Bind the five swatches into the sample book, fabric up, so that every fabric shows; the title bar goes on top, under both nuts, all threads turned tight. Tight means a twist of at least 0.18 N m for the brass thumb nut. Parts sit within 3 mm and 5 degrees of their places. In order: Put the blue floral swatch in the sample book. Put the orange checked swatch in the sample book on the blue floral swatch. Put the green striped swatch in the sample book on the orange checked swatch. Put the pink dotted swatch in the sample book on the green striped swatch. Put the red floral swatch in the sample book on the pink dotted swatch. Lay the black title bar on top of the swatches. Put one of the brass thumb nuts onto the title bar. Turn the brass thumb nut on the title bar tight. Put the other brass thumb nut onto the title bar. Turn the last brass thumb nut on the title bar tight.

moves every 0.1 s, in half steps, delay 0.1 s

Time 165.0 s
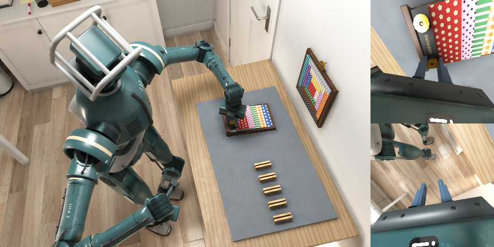C555 R457761333485596525595521477030e397721290 L527796446500600500594500465025e498747515

L500500500500548500500
L500500500500592500500
L500500500498612500500
L500500500498614500500e506482505
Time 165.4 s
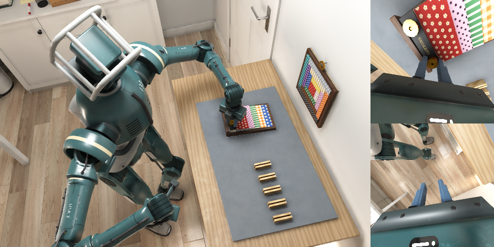C555 R457761333485596525595521477030e397721290 L527796446500600500568500426025e499746515

L500500500498614500500
L500500500498614500500
L500500500498614500500
L500500500498614502500
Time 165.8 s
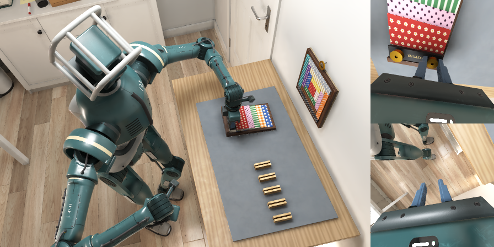C555 R457761333485596525595521477030e397721290 L527796446500600501487501401025e500743515

L500500500498614502500
L500500500498614502500e506482503
L500500500498614502500
L502500500498614502500
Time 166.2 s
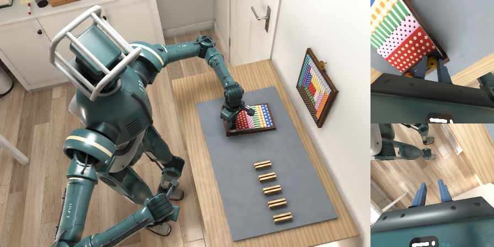C555 R457761333485596525595521477030e397721290 L527797446500600501422501437025e501740516

L502500500498614502500
L502500500498614502500
L502498500498614502500
L502498500498614502500
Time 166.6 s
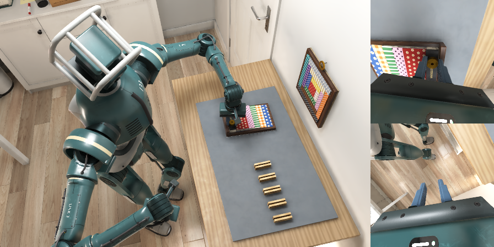C555 R457761333485596525595521477030e397721290 L527797446500600500405500530025e502738516

L502498500498614502500e504486500
L502498500498614500500
L502498500498614500500
L502498500498614500500
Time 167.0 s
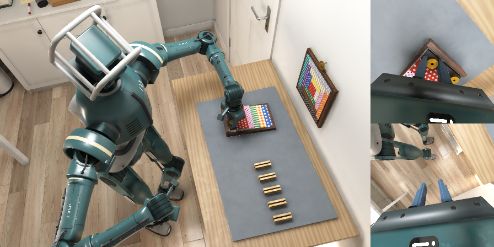C555 R457761333485596525595521477030e397721290 L527797446500600500462500592025e502736516

L502498500498614500500
L502498500498614500500
L502498500498614500500e504486500
L502498500498606500500
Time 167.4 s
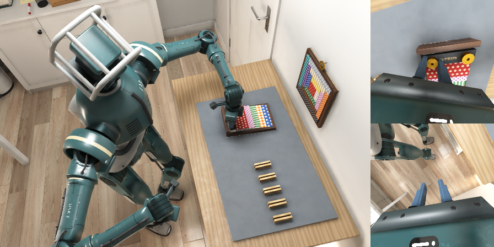C555 R457761333485596525595521477030e397721290 L527797446500600500536500593025e503735516

L502498500498566500500
L502498500498524500500
hold
hold
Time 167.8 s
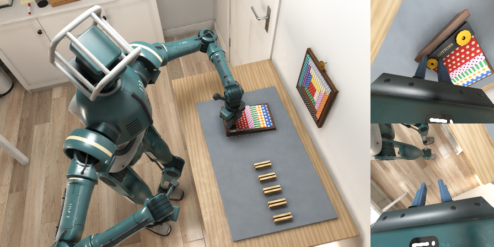C555 R457761333485596525595521477030e397721290 L527797446500600500578500563025e503733516

L502498500500498500510
L502498500500498500508
hold
hold
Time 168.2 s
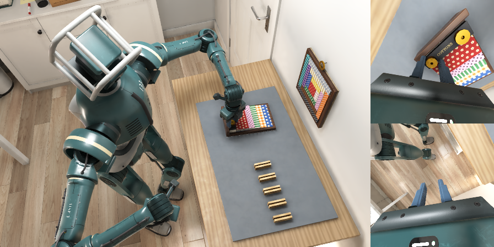C555 R457761333485596525595521477030e397721290 L527796446501600500578499563033e503733516

L498500500500492502500
L500500500500452500500
L500500500500408500500
L498502500500390500500
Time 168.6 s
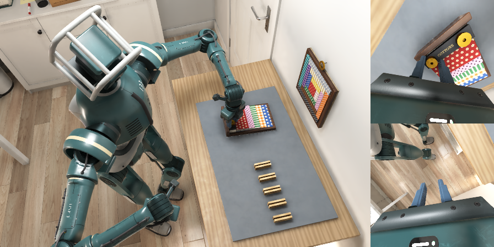C555 R457761333485596525595521477030e397721290 L527796446500600500559500581033e503734516

L500500500502386500500
L500500500502386500500e500502498
L500500500502386498500
L500500500502386498500
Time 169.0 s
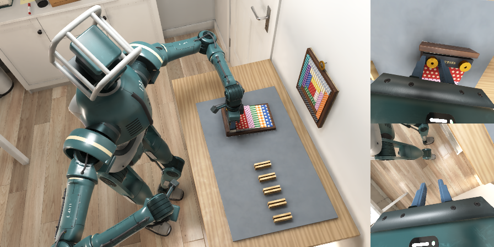C555 R457761333485596525595521477030e397721290 L527796446500600500476500597033e503735516

L500500500502386500500
L500500500500386500500
L500500500500386500500
L500500500502386500500e498508500
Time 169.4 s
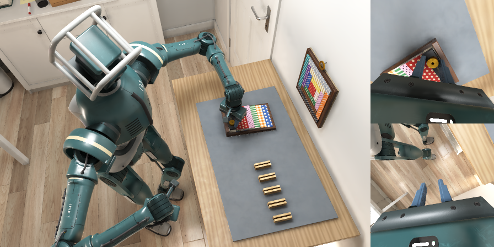C555 R457761333485596525595521477030e397721290 L527796446500600500410500544033e502738516

L500500500502388500500
L500500500502388500500
L498502500502386500500
L500500500502386500500e498506500
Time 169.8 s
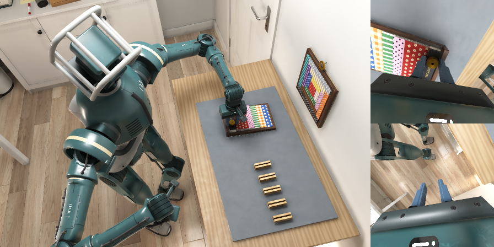C555 R457761333485596525595521477030e397721290 L527796446500600500404500471033e501740516

L500500500502386498500
L500500500502386498500
L498500500500386500500
L500500500500386500500
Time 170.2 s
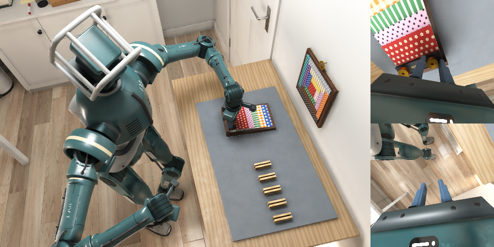C555 R457761333485596525595521477030e397721290 L527796446500600500472500404033e500743516

L500500500502386500500e498508498
L500500500502386500500
L500500500502386500500
L500502500502386500500
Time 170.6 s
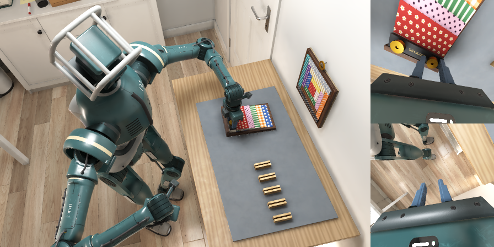C555 R457761333485596525595521477030e397721290 L527796446500600500555500417033e499745515

L500500500502394498484
L498500500500434498500
L500500498500478500500
L500500500
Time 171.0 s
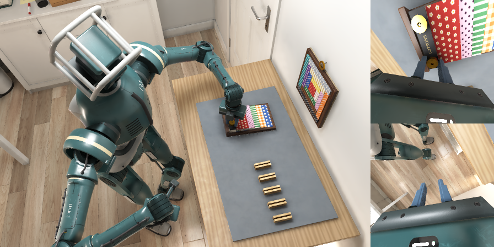C555 R457761333485596525595521477030e397721290 L527796446500600500593500463026e498748515

L500500500500508500500
L500500500500546500500
L500500500498586500500e506482505
L500500500498604500500
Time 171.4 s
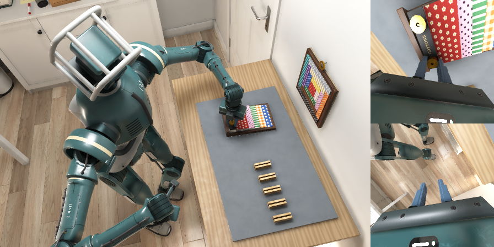C555 R457761333485596525595521477030e397721290 L527796446500600500582500443025e499746515

L500500500498608500500
L500500500498608502500
L500500500498608502500
L500500500498606500500
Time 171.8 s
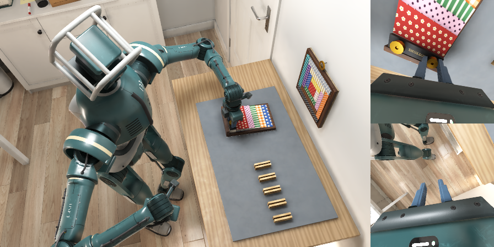C555 R457761333485596525595521477030e397721290 L527797446500600500525500403025e500744515

L500500500498606500500
L500502500498608500500e506484503
L500502500498608502500
L500502500498608502500
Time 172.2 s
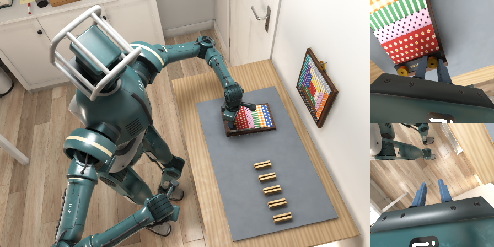C555 R457761333485596525595521477030e397721290 L527797446500600500437501422025e501741516

L500502500498608502500
L502502500498606502500
L502502500498606502500
L502502500498608502500
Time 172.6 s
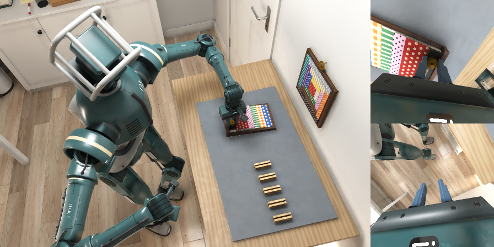C555 R457761333485596525595521477030e397721290 L527797446500600500402500482025e501739516

L500502500498608502500e504486500
L500502500498606502500
L502502500500606500500
L502502500500608500500
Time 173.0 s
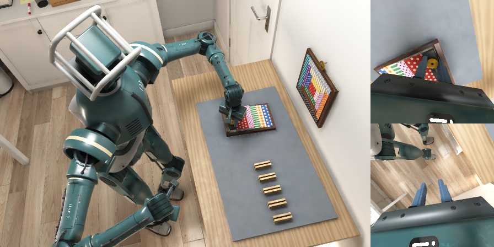C555 R457761333485596525595521477030e397721290 L527797446500600500420500560025e502737516

L502502500498608500500
L502502500498608502500
L502502500498600500500
L500502500500562500500
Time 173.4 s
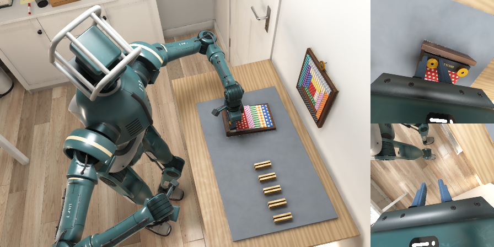C555 R457761333485596525595521477030e397721290 L527797446500600500498500600026e503735516

L500502500500524500500
hold
L500502500500502500500
hold
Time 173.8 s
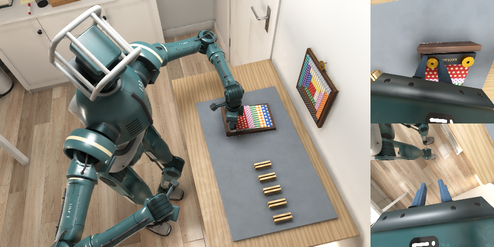C555 R457761333485596525595521477030e397721290 L527797446500600500517500599026e503735516

hold
hold
L500502500500500500512
hold
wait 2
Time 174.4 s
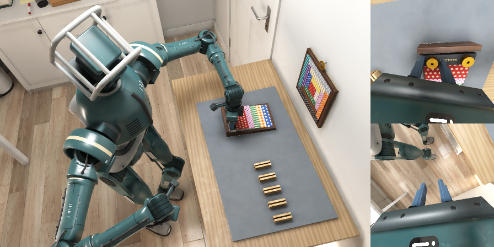C555 R457761333485596525595521477030e397721290 L527797446500600500517500599038e503735516

L500492500500500500522
L500480500e504486500
L498462500
L492440499
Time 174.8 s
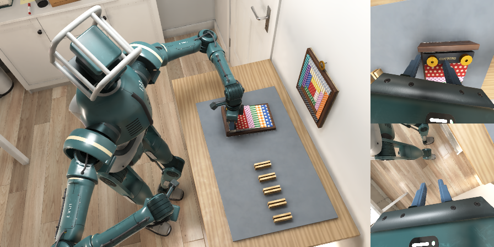C555 R457761333485596525595521477030e397721290 L527794446500600500517500599060e503734516

L475428493
L451432487
L431442483
L421452482
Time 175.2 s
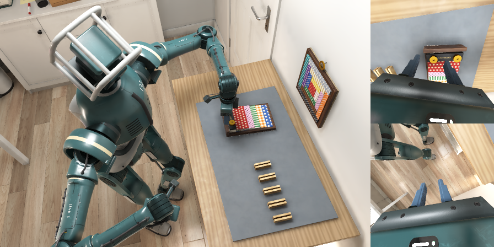C555 R457761333485596525595521477030e397721290 L517778444500600500517500599060e504728517

L421458482
L425462482
L439468486
L459478490
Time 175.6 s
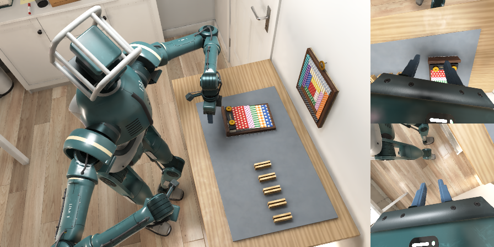C555 R457761333485596525595521477030e397721290 L502770440501600500517500599060e505727515

L477490494
hold
hold
hold
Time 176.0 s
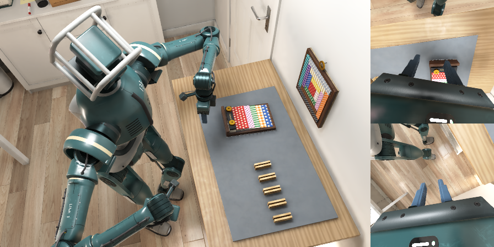C555 R457761333485596525595521477030e397721290 L498768439500600500517500599060e507726512

L500500500
hold
hold
hold
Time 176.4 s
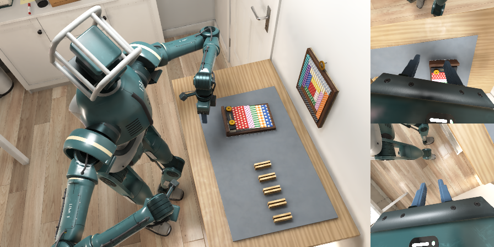C555 R457761333485596525595521477030e397721290 L498768439500600500517500599060e507726512

hold
hold
hold
hold
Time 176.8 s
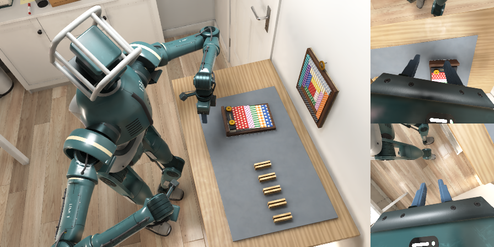C555 R457761333485596525595521477030e397721290 L498768439500600500517500599060e507726512

done
